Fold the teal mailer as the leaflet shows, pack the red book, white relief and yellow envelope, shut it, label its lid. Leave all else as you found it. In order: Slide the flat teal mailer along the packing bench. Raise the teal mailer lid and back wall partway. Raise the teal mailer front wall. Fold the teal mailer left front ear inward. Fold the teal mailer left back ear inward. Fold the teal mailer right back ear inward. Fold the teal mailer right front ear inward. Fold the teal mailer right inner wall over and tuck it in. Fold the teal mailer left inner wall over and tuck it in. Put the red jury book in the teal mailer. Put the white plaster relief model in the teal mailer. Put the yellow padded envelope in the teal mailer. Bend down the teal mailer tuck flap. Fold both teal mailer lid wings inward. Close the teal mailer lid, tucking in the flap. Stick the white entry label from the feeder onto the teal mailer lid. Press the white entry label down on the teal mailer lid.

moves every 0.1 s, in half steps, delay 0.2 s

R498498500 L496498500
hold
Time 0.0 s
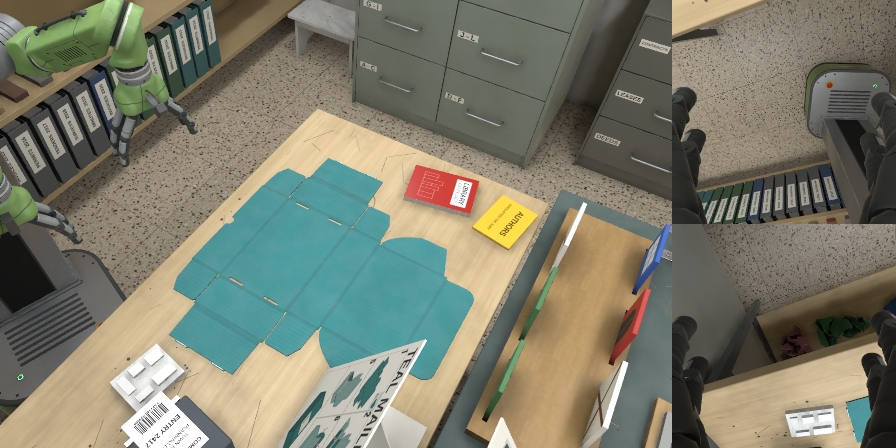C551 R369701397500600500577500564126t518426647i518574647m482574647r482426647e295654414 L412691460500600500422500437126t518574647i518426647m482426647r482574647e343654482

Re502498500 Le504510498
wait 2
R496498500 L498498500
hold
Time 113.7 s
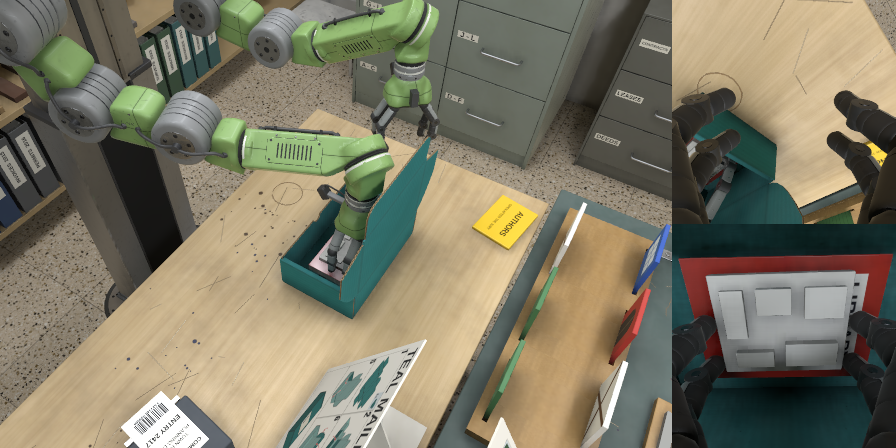C551 R512726419497600502553500585102t518441647i518558648m482558647r482441648e438660434 L537702475502599487598501521074t519545647i518456647m482456647r482545647e470667512

Ri500502499m500506499r500496499
Rr500501500
hold
Ri500501500r500503500
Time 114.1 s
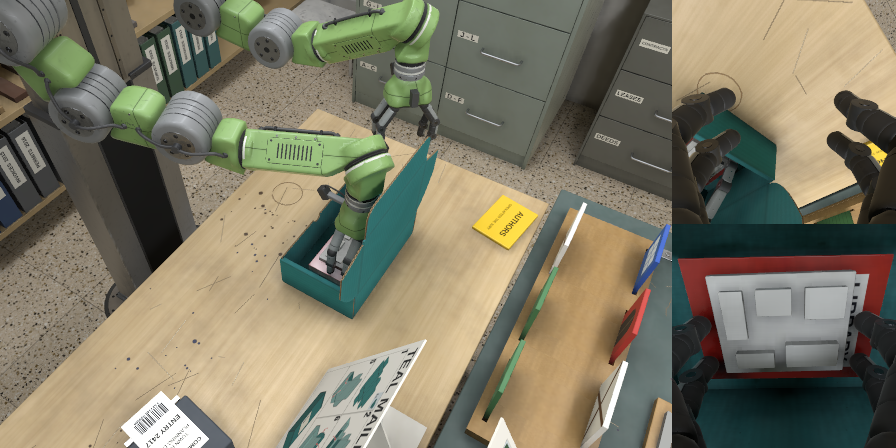C551 R512726419497600502553500585109t518437647i518562647m482565646r482436647e438660434 L537702475502599487598501521074t519545647i518456647m482456647r482545647e470667512

hold
Rt500501500m500500501
Rr500502500
Rm500499501
Rm500498500r500500501
Rr500499500
Rm500498500
Rm500498500
hold
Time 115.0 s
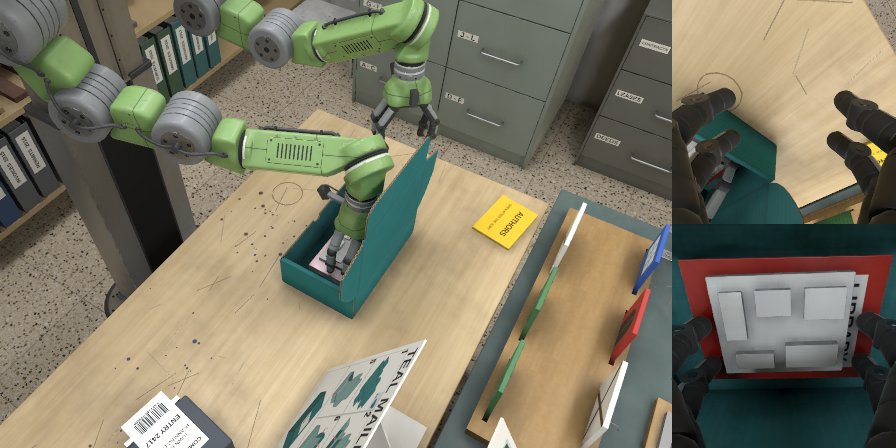C551 R512726419497600501553500585109t518438647i518563647m482565646r482438647e438660434 L537702475502599487598501521074t519545647i518456647m482456647r482545647e470667512

hold
R496466500m500498501 L528504488492480492500
R496434500m500497501 L562508475484460484500
R500414500e504468498 L577510469482452480500e516516496
R494418496m500499500 L579508469482452478500e516514492
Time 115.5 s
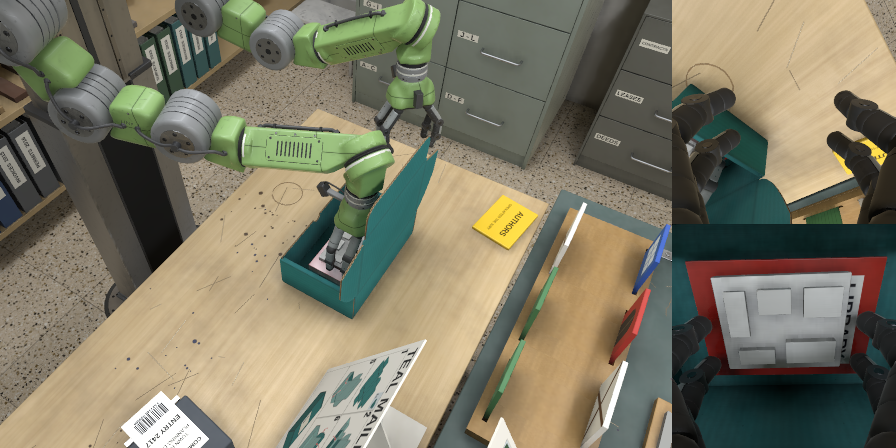C551 R511720419497600501553501585109t518438647i518563647m482563647r482438646e437658434 L544703472508598482594498534074t519545647i518455647m482456647r482545647e472669512

R465438471504500494500e504480496 L577508469480452478500e516518490
R435462441506500490500t500502500i500497500m500499500r500503500e440512475 L577510467480454478500e510512494
R417476423506500488500t500508500i500492500m500493500r500509500 L581514455478466478500
R413478419506500488500t500511500i500488500m500489500r500512500 L587520441474482478500
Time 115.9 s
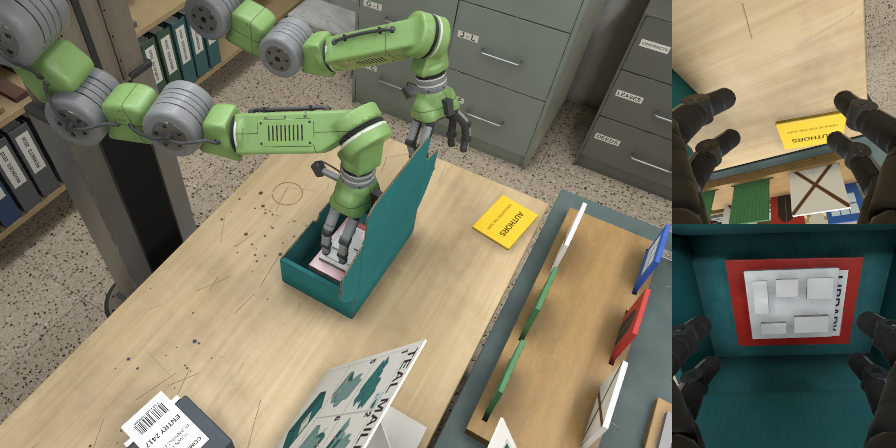C551 R506707413500600503553497585108t518438647i518562647m482562647r482438646e431656431 L561706465528593475576494564074t519545647i518455647m482456647r482545647e476671510

R417480421506500488500t500510500i500488500m500489500r500512500 L591526434472490478500
R419480423506500488500t500506500i500488500m500489500r500512500 L595528436472492478500
R419480423506500490500t500504500i500488500m500489500r500512500 L595528438472492478500
R417478423506500490500t500504500i500488500m500489500r500512500 L587524443472492478500
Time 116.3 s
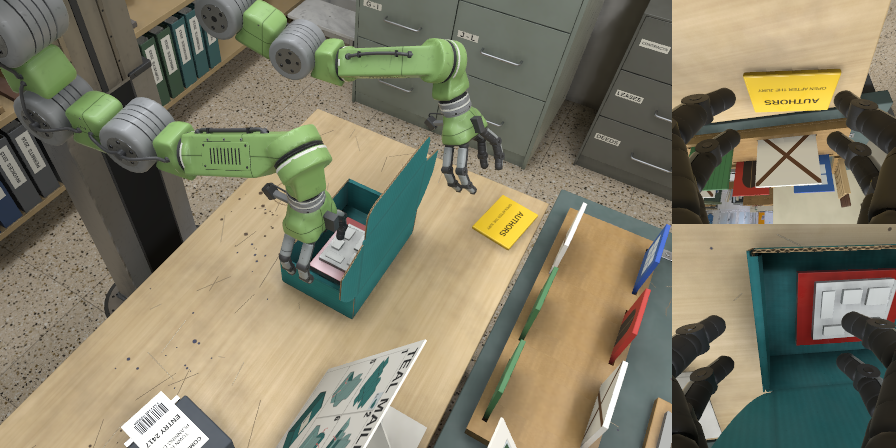C551 R489703397510599507552488585082t518450647i518548647m482549647r482452646e416660427 L580711452543582462569497572074t519545647i518455647m482455647r482545647e484670506

R417478423506498488500t500507500i500488500m500489500r500512500 L551514465482494484500
R421480429506498490500t500508500i500488500m500488500r500512500 L518502488
R449486455504500494500t500509500i500489500m500488500r500511500
R480494484t500511500i500495500m500494500r500505500
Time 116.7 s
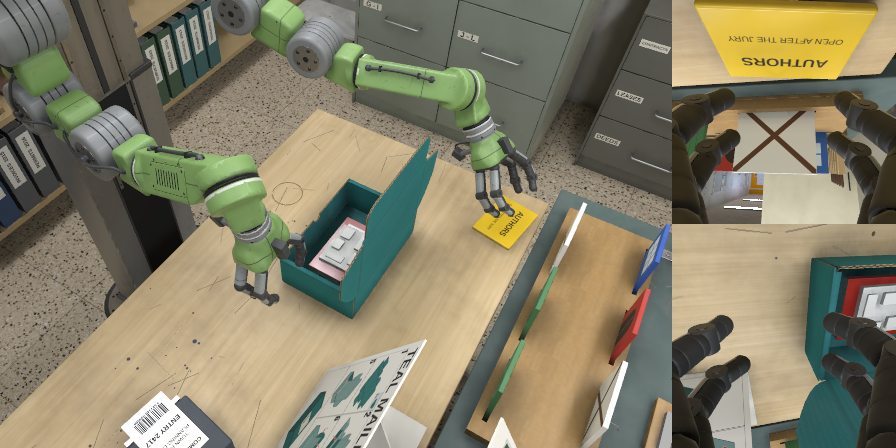C551 R473698382519598512550480584061t518457647i518534647m482536647r482467646e405660423 L593715443551573454566500575074t519545647i518455647m482455647r482545647e490667504

Rt500512500i500496500m500494500r500504500
Rt500501500m500497500
R500500502t500503499i500490498m500489498r500509498
Rt500503500i500499500m500498500r500501500
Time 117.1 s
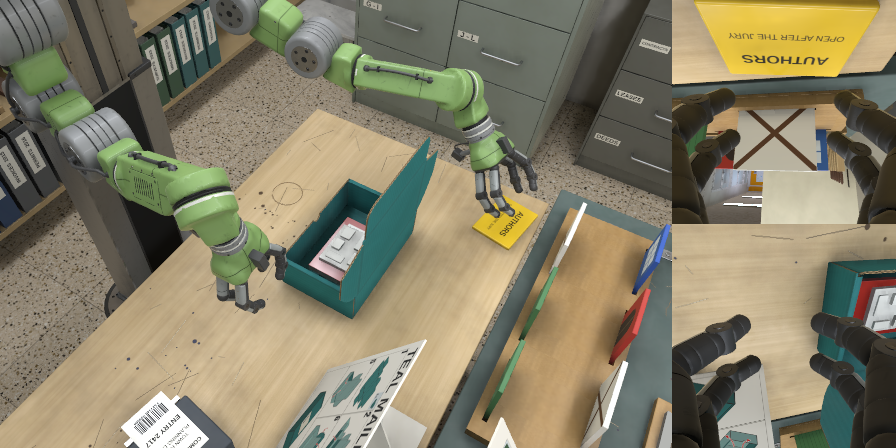C551 R471698379519597512550479584042t518469647i518527647m482528647r482473646e404660422 L593714443552572454566500575074t519545647i518455647m482455647r482545647e490667504

R496498502t500505500
R496498504t500504500
Rm500502500
R498500502
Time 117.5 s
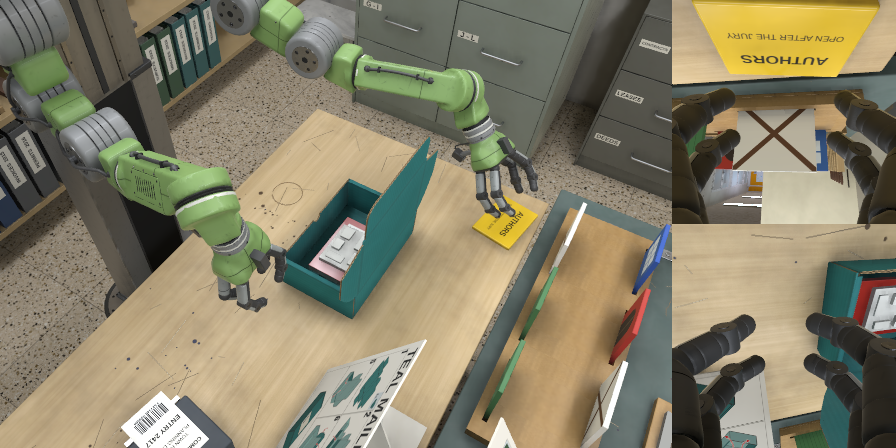C551 R470698380519597512550480584037t518472646i518525647m482525647r482475646e404660422 L593714443552572454566500575074t519545647i518455647m482455647r482545647e490667504

hold
hold
L498522500
L498544500
L498550500
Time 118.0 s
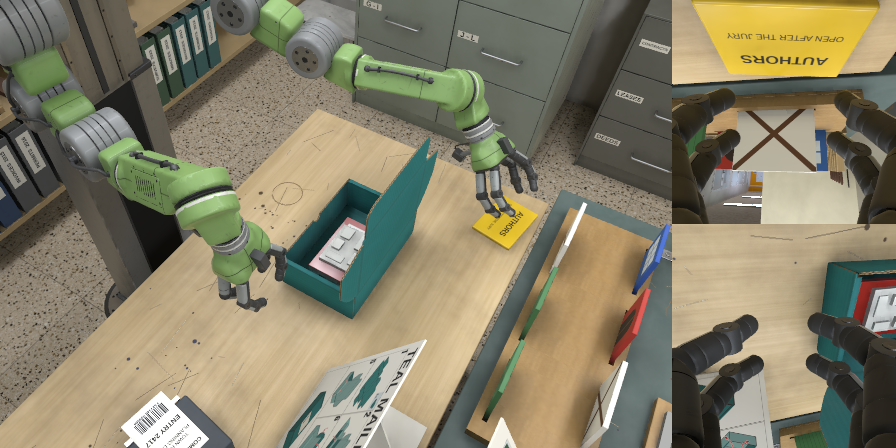C551 R471698380519597512550480584037t518473646i518526647m482526647r482475646e404660422 L593716443552572454566500575074t519545647i518455647m482455647r482545647e490667504

L500538500
L498530500
L492520502
L468512517504498506500
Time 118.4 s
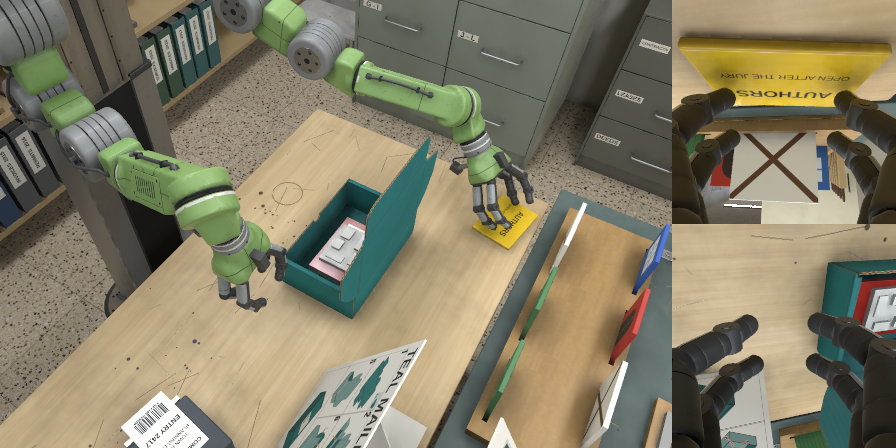C551 R471698380519597512550480584037t518473646i518526647m482526647r482475646e404660422 L594725443552572454566500575074t519545647i518455646m482455647r482545647e491667503

L441510533510494514500
L427510541514494518500
L425510543514494518500
L427510543514494518500i500499501
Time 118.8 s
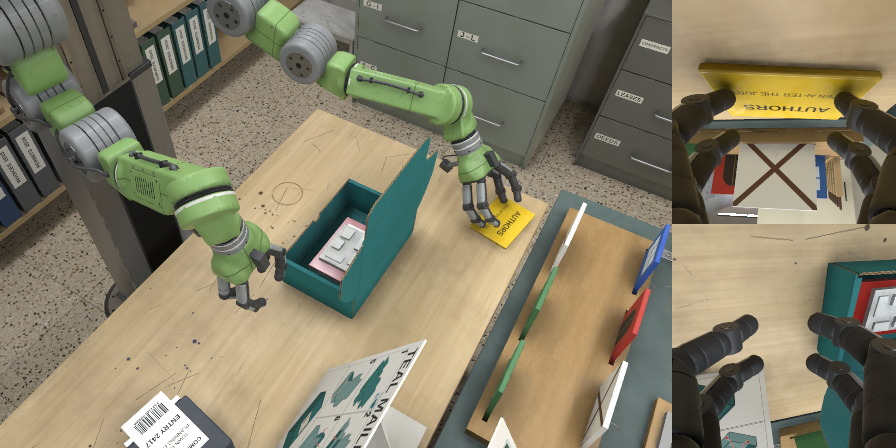C551 R470698380519597512550479584037t518473646i518526647m482526647r482475646e404660422 L585726448548577459564501577074t518545647i518456646m482455647r482545647e484673506

L431502539512494518500i500499500
Re502498498 L429498539512494518500e466522513
Re502504498 L427498541514492518500
L429500541514492518500
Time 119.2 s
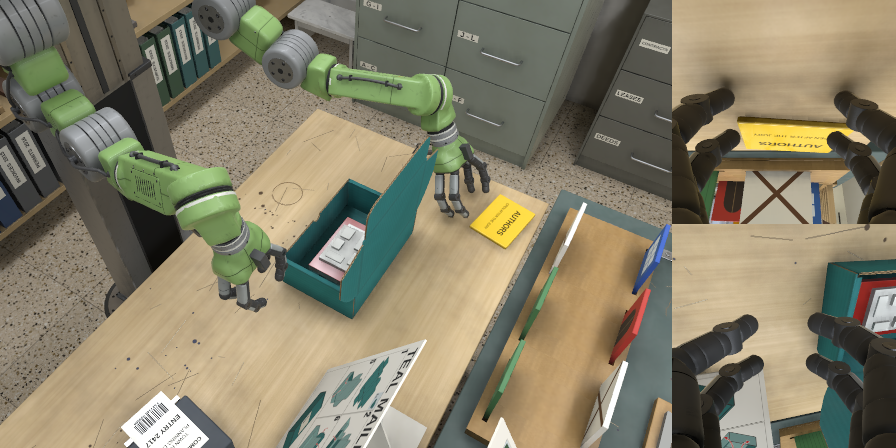C551 R471698380519597512550480584037t518473646i518526647m482526647r482475646e404660422 L570728456540586468560501580075t519545647i518455647m482455647r482545647e475678509

L429498539512494518500
L429502539512494518500i500501500
L429500539514494518500
L429500539514494520500
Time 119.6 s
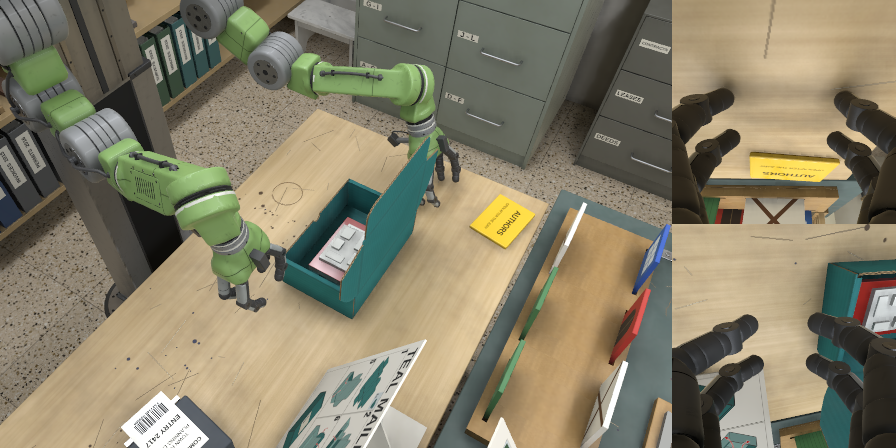C551 R470698380519597512550479584037t518473646i518526647m482526647r482475646e404660422 L555728465531593478556501583075t519545647i518455646m482455647r482545647e467681512

L435494539512494518500
L458468525508496512500
L482444510e504486496
L496454504e510488494
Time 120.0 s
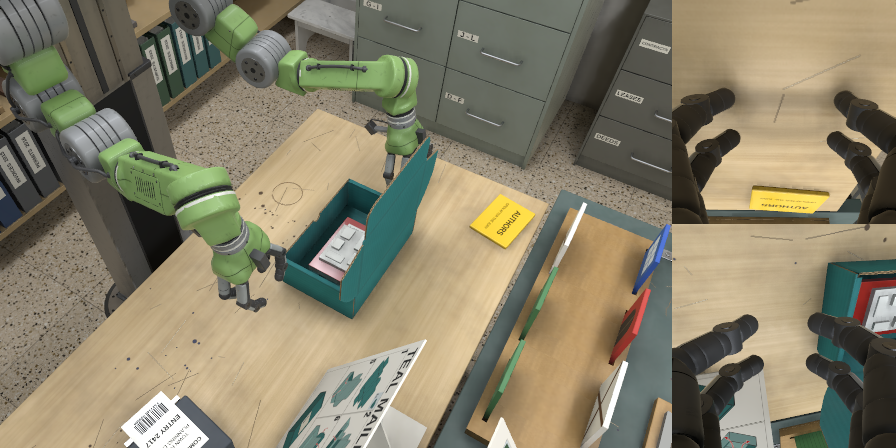C551 R470698380519597512550480584037t518473646i518526647m482526647r482475646e404660422 L543726472521597487553500585074t519545647i518455647m482455647r482545647e461681514

Le506494496
hold
hold
hold
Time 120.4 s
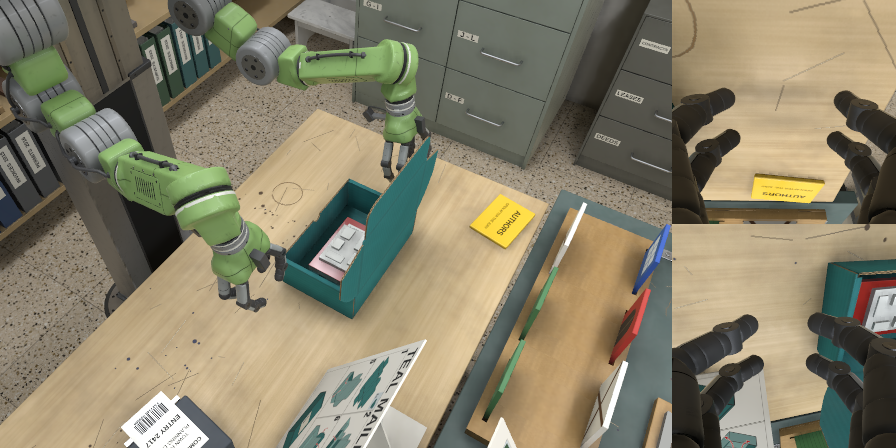C551 R471698380519597512550480584037t518473646i518526647m482526647r482475646e404660422 L542721472520597487553500585074t519545647i518455647m482455647r482545647e463679514

hold
L540496477492500488500
L583498455486500478500
L605498444484500472500
L605500442483500470500
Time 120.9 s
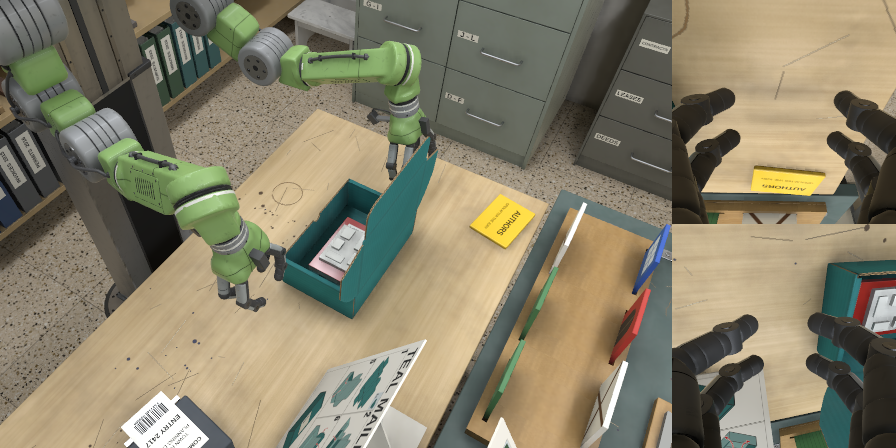C551 R470698380519597512550480584037t518473646i518526647m482526647r482475646e404660422 L550720467527595483553500585074t519545647i518455647m482455647r482545647e466679512

L603500442481502470500
L599500444481504470500
L595506448482510472500
L591512450482516474500
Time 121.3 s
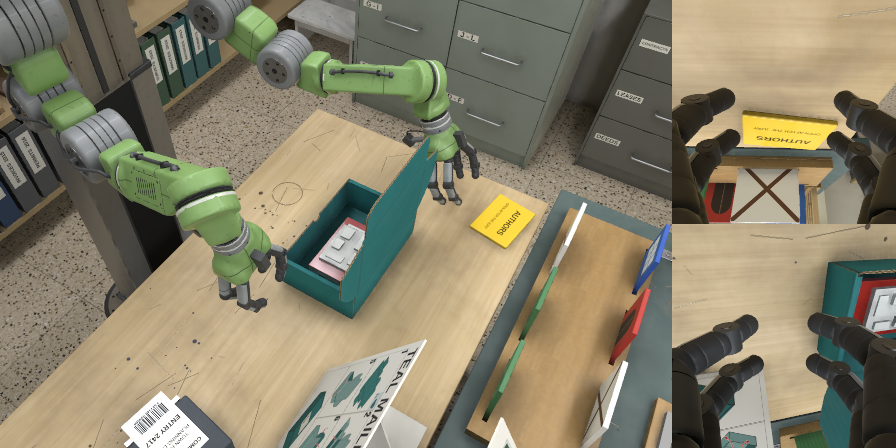C551 R471698380519597512550480584037t518473646i518526647m482526647r482475646e404660422 L573721455544585471554500584074t519545647i518455647m482455647r482545647e476676507

L585520453484520478500
L575524459486520480500
L546526477492512486500
L514522494
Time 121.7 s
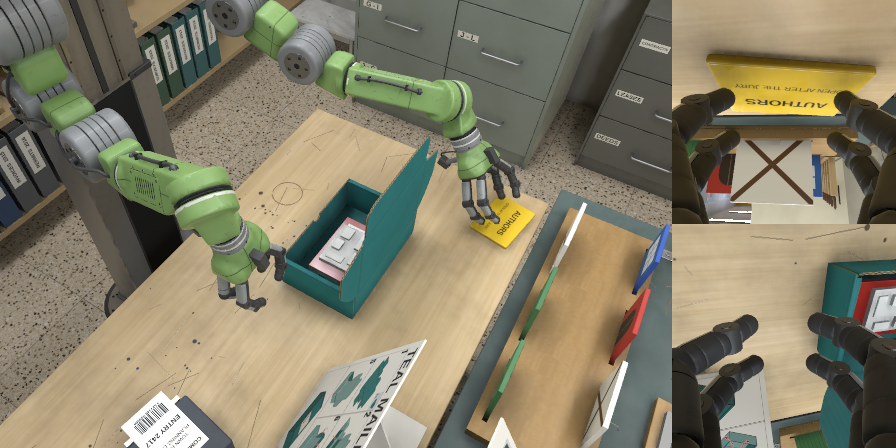C551 R471698380519597512550480584037t518473646i518526647m482526647r482475646e404660422 L591725444551574456565501576074t519545647i518455647m482455647r482545647e489669503

L494518502
L492518504
hold
Li500500501
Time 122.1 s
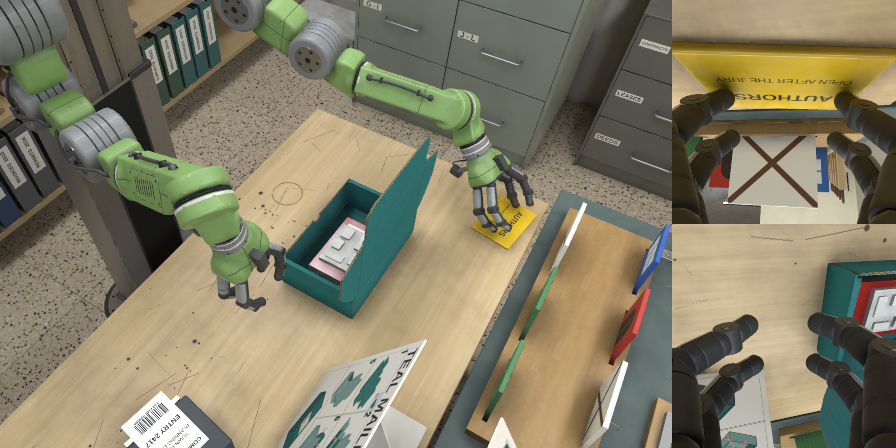C551 R470698380520597512550479584037t518473646i518526647m482526647r482475646e404660422 L594726443553571454566500575074t518545647i518455646m482455647r482545647e492667503

hold
Lt500500499
R502500502
hold
hold
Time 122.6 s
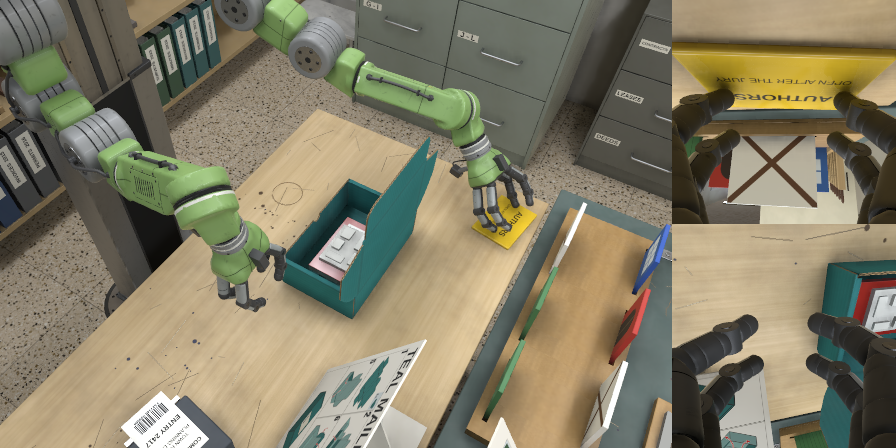C551 R470698380519597512550480584037t518473646i518526647m482526647r482475646e404660422 L594726443553571454566501575074t518545646i518455646m482455647r482545647e492666503

Lt500500501
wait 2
L486516506
L480516510
L476514512504502502500i500500501
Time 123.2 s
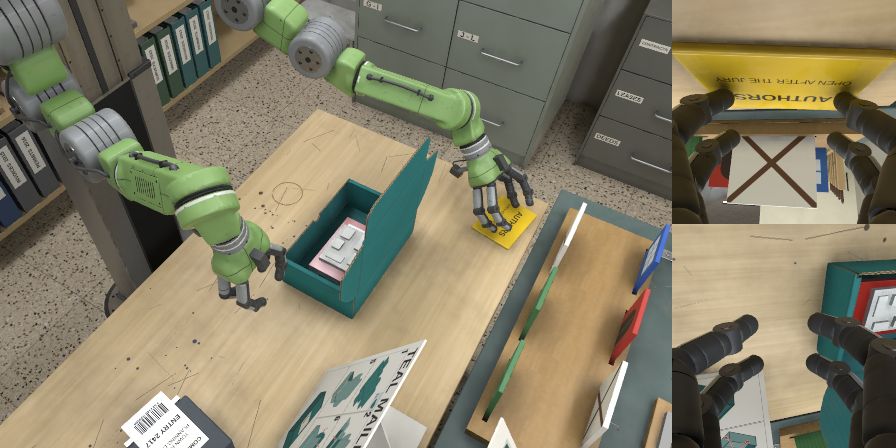C551 R471698380519597512550479584037t518473646i518526647m482526647r482475646e404660422 L594726443553571454566501575074t518545647i518455646m482455647r482545647e491667503

R500498502 L476514514
L476514514504500502500t501500500
L476512514504500502500
hold
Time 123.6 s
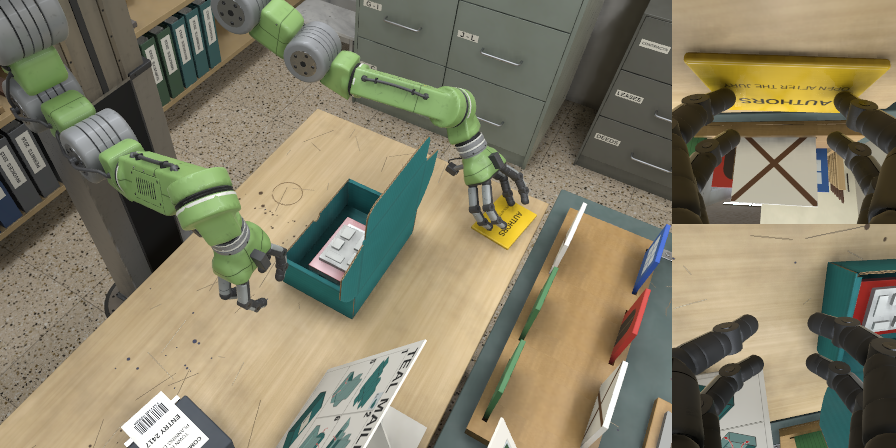C551 R471698380519597512550479584037t518473646i518526647m482526647r482475646e405660422 L591725445552572454566501575074t518545647i518455647m482455647r482545647e487671505

L488512506
hold
hold
Lt500500499
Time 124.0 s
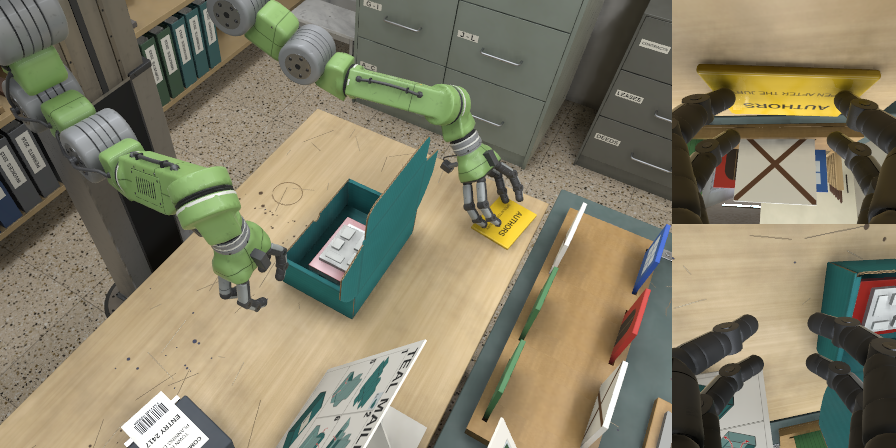C551 R471698380519597512550480584037t518473646i518526647m482526647r482475646e405660422 L589725446552572454566501575074t519545647i518455647m482455647r482545647e486673506

hold
Lt499500500
hold
Li500499500
hold
hold
L494512502
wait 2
L500500502t501503500i500497500m500497500r500503500
L504490502500500498500t501508500i500490500m500491500r500508500
L506488500t500513500i500482499m500486500r500514500
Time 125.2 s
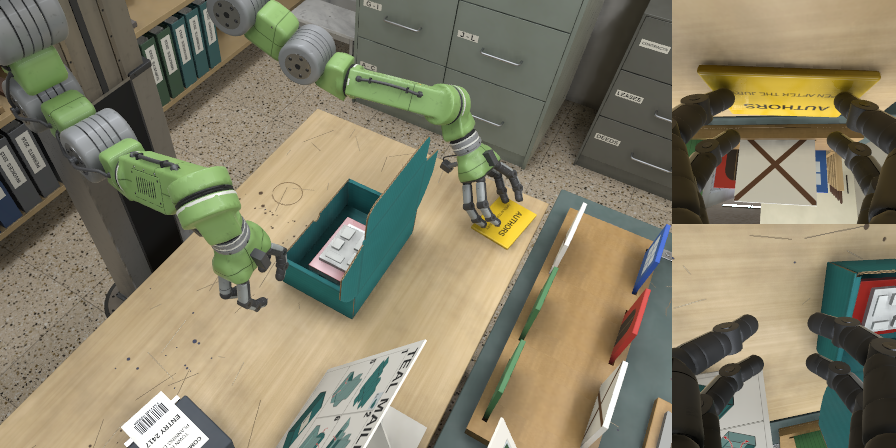C551 R471698380519597512550480584037t518473646i518526647m482526647r482475646e405660422 L589725446551573454566501575076t518546647i518454647m482455647r482546647e486672506

Lt500514500i500482499m500483500r500517500
L500496498500500498500t500516500i500484500m500482500r500518500
L500498498t500515500i500487500m500484499r500516499
L502498498
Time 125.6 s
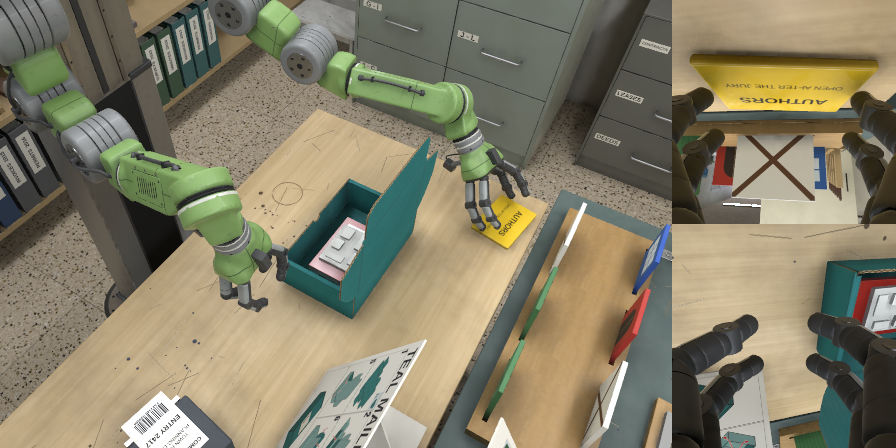C551 R471698380519597512550480584037t518473646i518526647m482526647r482475646e404660422 L590724446552572454566500575113t518563647i518434646m482436647r482564647e487672506

L502498498t500505500r500504500
L502498496t500502500m500499500
L502500496
L502500498498500498500
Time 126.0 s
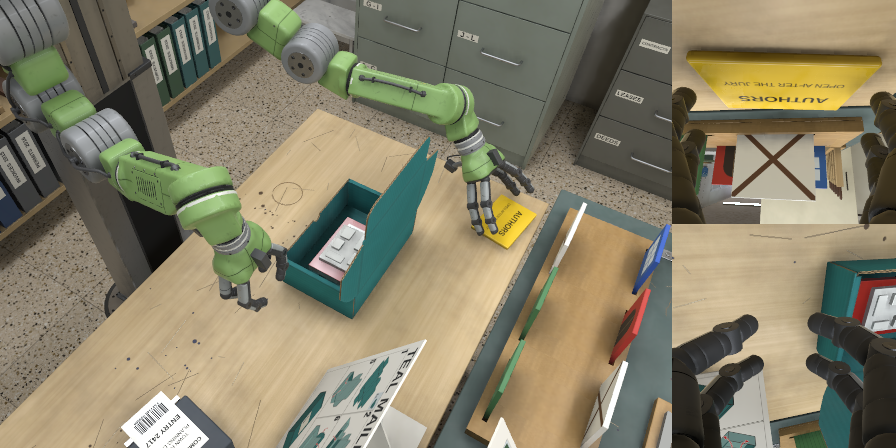C551 R471698380519597512550480584037t518473646i518526647m482526647r482475646e404660422 L591724445553572454566500575126t519574647i518426646m482426646r482575646e488671505

L502498498
L502498498
hold
L500500498
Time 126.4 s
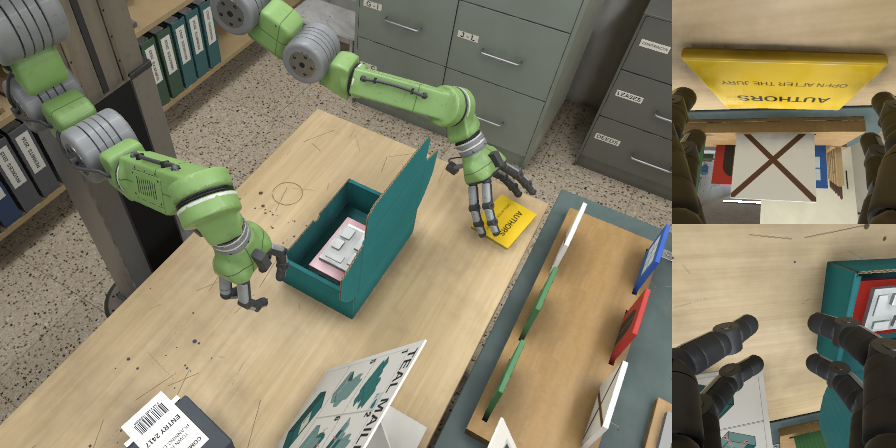C551 R471698380519597512550480584037t518473646i518526647m482526647r482475646e404660422 L592724444553571453566500575126t519574647i518426646m482426646r482574647e488670504

L502498498
L502498498500500498500
L502500498
L500500498
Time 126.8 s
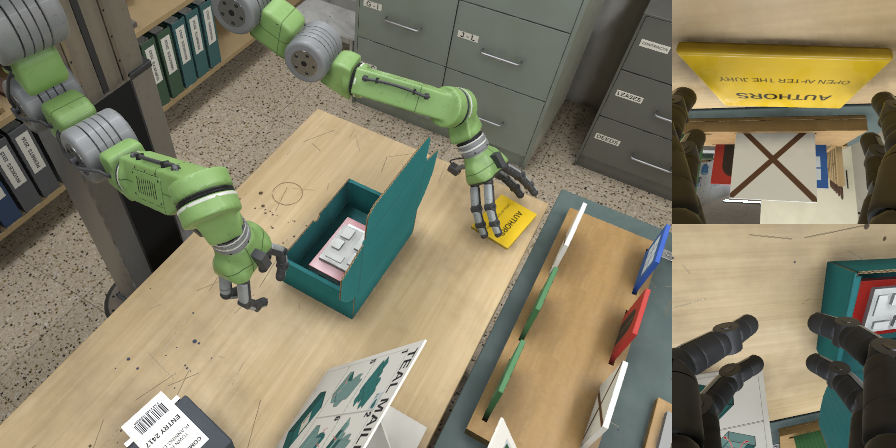C551 R471698380519597512550480584037t518473646i518526647m482526647r482475646e404660422 L593724443554570453566500575126t519574647i518426646m482426646r482574647e489669504

L502498498498500500500
L502498498
L502498498
L500498498500500498500
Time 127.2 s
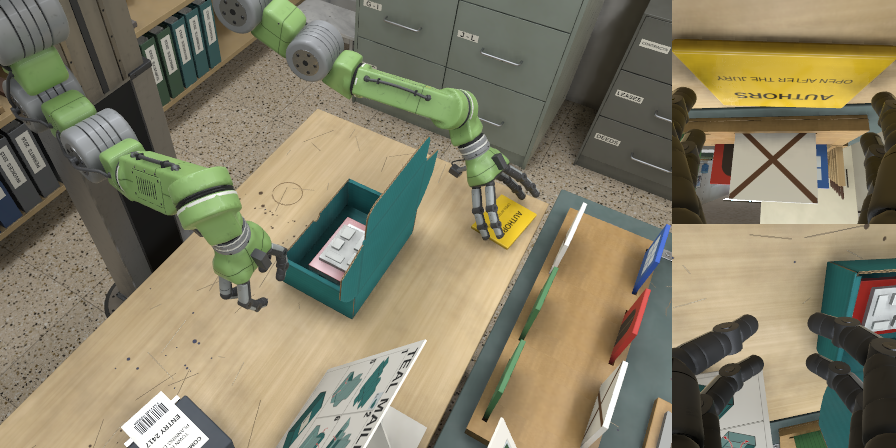C551 R471698380519597512550480584037t518473646i518526647m482526647r482475646e404660422 L594725443554570453566500575126t519574647i518426646m482426646r482574647e490668503

L500498498
hold
hold
hold
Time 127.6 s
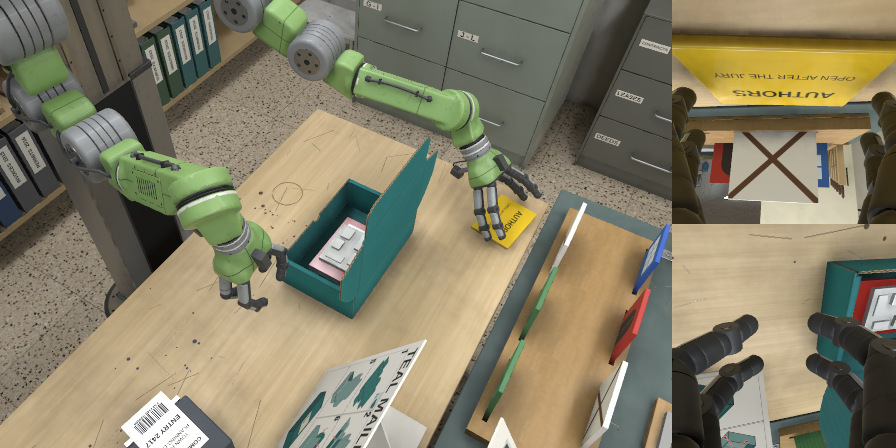C551 R471698380519597512550480584037t518473646i518526647m482526647r482475646e404660422 L595725442554570453566500575126t519574647i518426646m482426646r482574647e491668503

hold
hold
R496498500
L498496502
R496498502
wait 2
L496504500
L496512500
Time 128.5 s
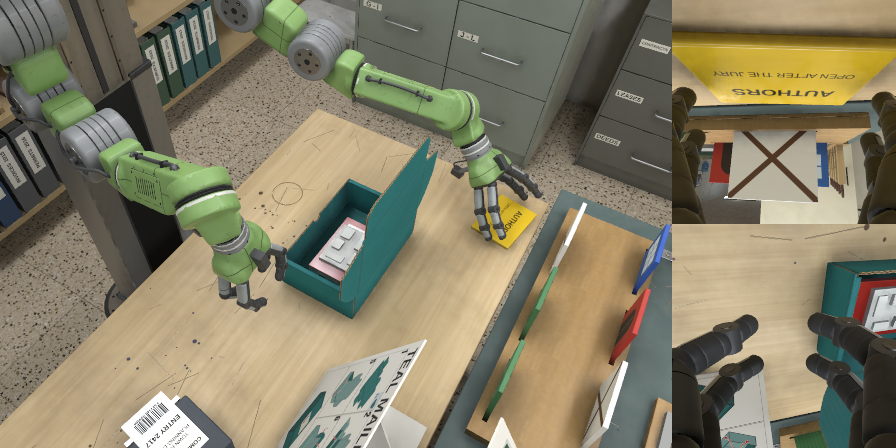C551 R471698380519597512550480584037t518473646i518526647m482526647r482475646e404660422 L595725442554570453566500575126t519574647i518426646m482426646r482574647e491668503

L496514500
L496514500
hold
hold
